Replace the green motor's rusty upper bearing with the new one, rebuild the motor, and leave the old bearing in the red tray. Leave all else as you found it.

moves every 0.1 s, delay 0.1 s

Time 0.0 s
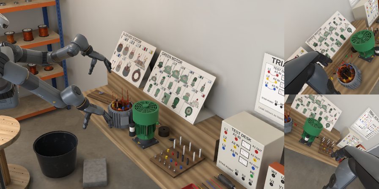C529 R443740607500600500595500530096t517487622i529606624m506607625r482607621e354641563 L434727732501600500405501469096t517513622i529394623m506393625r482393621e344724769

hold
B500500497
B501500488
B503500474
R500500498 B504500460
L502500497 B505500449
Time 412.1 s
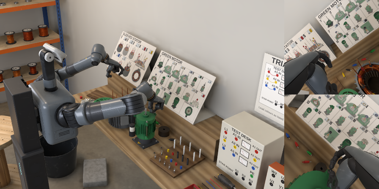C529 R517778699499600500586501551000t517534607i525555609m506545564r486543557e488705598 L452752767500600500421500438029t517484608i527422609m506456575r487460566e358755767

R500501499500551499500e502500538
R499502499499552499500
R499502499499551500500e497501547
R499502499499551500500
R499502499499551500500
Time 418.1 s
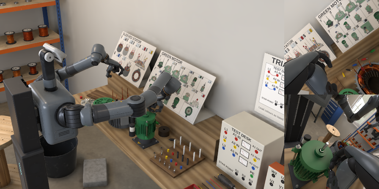C529 R516778700500600500410500543000t517534607i525555609m506544573r487541565e490724622 L452752767500600500421500438029t517484608i527422609m506456575r487460566e358755767

R501501500500540499500i500495498m500500497r500500497
R501501499500549500500t501506498i500495497m500500497r500500497e503484447
R501501499500550500500i500494497m500500497
R501501499500549500500t501507497i499493496m500500497r500500497
R501501499500547500500m500500497r500501498e492471472
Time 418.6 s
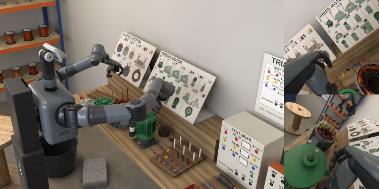C529 R517778699501600499471501596000t517535607i525555609m506544569r487541561e490716599 L452752767500600500421500438029t517484608i527422609m506456575r487460566e358754767

R501501499500543500500t501508497i499492496m500500497r500501498
R501501499500539500500i499491495r500501498e491470493
R501501499500536500500t501509497m500501498r500501498
R500501499500536499500e497494495
R500501499500537499500t502510496i499491494m500501498r500501499
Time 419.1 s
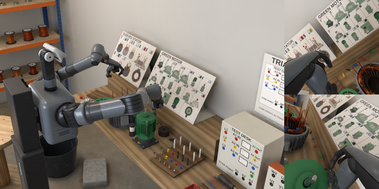C529 R517778699500600499541501591000t516535608i525555609m506545565r487542558e486704594 L452752767500600500421500438029t517484608i527422609m506456575r487460566e358754767

R500501499500540500500
R501501499500544500500
R500501498499549499500
R500501498499551499500e503499534
R500501499499552499500
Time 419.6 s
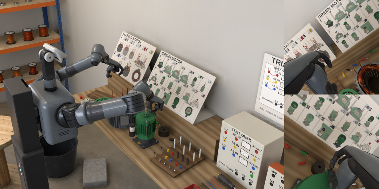C529 R517778698499600500595501531000t516535608i525555609m506545564r486543557e488705602 L452752767500600500421500438029t517484608i527422609m506456575r487460566e358754767

R500502499499551499500
R500502499499551499500e496502545
R500502499499552500500
R499502499498551500500
R499502499498550500500e491512542
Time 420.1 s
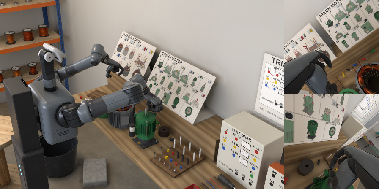C529 R517778698500600501581500441000t516535608i525555609m506545564r486543557e486707625 L452752767500600500421500438029t517484608i527422609m506456575r487460566e358754767

R499502499498551500500e484502545
R499502499499551501500e477492546
R499501499499545500500e475491541
R499501500499527500500
hold
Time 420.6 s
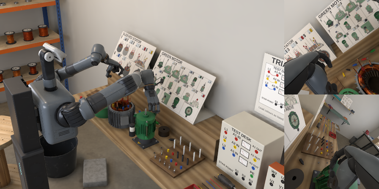C529 R516778698501600500515500401000t516535607i525555609m506545564r486543557e477706645 L452752768500600500421500438029t517484608i527422609m506456575r487460566e358754767

hold
hold
Rt502506498i500493496e498498502
R500501499500499501500t501501499i500498499
R500501499500498501500t500499500i500501500e496494502
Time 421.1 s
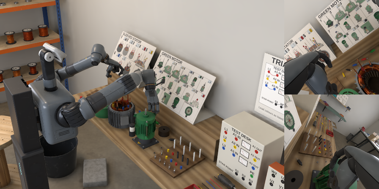C529 R516778698500600500515500401000t516535608i525555609m506545564r486543557e476705645 L452752767500600500421500438029t517484608i527422609m506456575r487460566e358754767

R500501499500498500500t500498500i500502500e495493503
R500501499499498500500t500498500i500503500
R500501499500495501500t500497500i500504500
R501501499500478501500t500497500
R502500499500460500500t500497500
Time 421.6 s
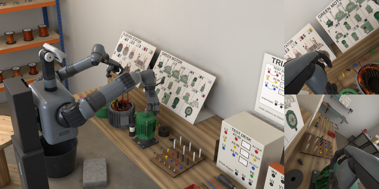C529 R516779698500600500530500405004t516531607i525559609m506545564r486543557e476702644 L453752767500600500421500438029t517484608i527422609m506456575r487460566e358755767

R501499499500451500500
R501499499501449500500t500500501
R501500500501449500500t500501500i500502500m500499502r500499501
R502500500501449500500t501502500m500499505r500499505
R502500501500450501500i500501500m500500506e507490458
